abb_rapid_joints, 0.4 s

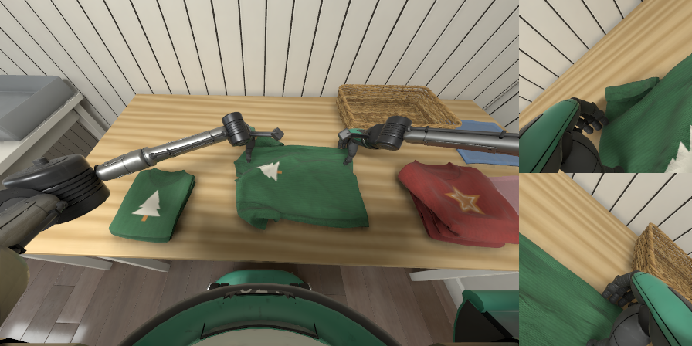R joints 103 64 -124 102 46 -38 69, 544 -307 23, 1 0 -100, 100 -5 1, 63, tips 15 8 125, 21 86 125, 4 86 125, -13 87 122, -27 86 110. L joints 65 29 -77 95 28 -72 66, 551 35 27, 1 1 -100, -100 6 -1, 62, tips 15 -8 124, 21 -85 125, 4 -86 125, -12 -86 122, -27 -88 109. Torso joints 257. Base. Head 0 49. Camera 125 0 499, 57 0 -82, 0 -100 0
T_ROB_R: MoveAbsJ [102.5,64.1,-124.2,102.4,45.8,-38.4,68.6], vmax, fine, tool0;
T_ROB_R: g_MoveTo 62.5;
T_ROB_R: Set_thumb [15.0,8.1,124.7];
T_ROB_R: Set_index [21.0,85.6,125.3];
T_ROB_R: Set_middle [4.0,85.6,125.2];
T_ROB_R: Set_ring [-12.6,86.6,121.9];
T_ROB_R: Set_little [-27.3,86.1,110.1];
T_ROB_L: MoveAbsJ [64.7,28.8,-77.2,95.2,28.1,-71.8,65.9], vmax, fine, tool0;
T_ROB_L: g_MoveTo 62.3;
T_ROB_L: Set_thumb [14.9,-8.2,124.5];
T_ROB_L: Set_index [21.2,-85.5,125.3];
T_ROB_L: Set_middle [4.2,-85.5,125.1];
T_ROB_L: Set_ring [-12.4,-86.1,121.7];
T_ROB_L: Set_little [-27.0,-87.9,109.0];
Set_torso [256.7];
Set_base [0.0,0.0,0.0];
Set_head [-0.1,48.7];

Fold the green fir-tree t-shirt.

T_ROB_R: MoveAbsJ [100.7,63.4,-124.0,101.3,44.1,-37.4,70.0], vmax, fine, tool0;
T_ROB_R: g_MoveTo 61.9;
T_ROB_R: Set_thumb [14.9,8.5,124.7];
T_ROB_R: Set_index [21.0,86.2,125.2];
T_ROB_R: Set_middle [4.0,86.2,125.2];
T_ROB_R: Set_ring [-12.6,86.8,121.9];
T_ROB_R: Set_little [-28.1,89.2,109.0];
T_ROB_L: MoveAbsJ [65.0,28.4,-79.0,93.8,27.7,-70.1,67.0], vmax, fine, tool0;
T_ROB_L: g_MoveTo 62.0;
T_ROB_L: Set_thumb [14.8,-8.5,124.5];
T_ROB_L: Set_index [21.3,-85.3,125.2];
T_ROB_L: Set_middle [4.5,-85.9,125.1];
T_ROB_L: Set_ring [-12.5,-86.4,121.7];
T_ROB_L: Set_little [-27.1,-88.0,108.9];
Set_torso [255.6];
Set_base [0.2,0.0,0.0];
Set_head [-0.1,48.6];
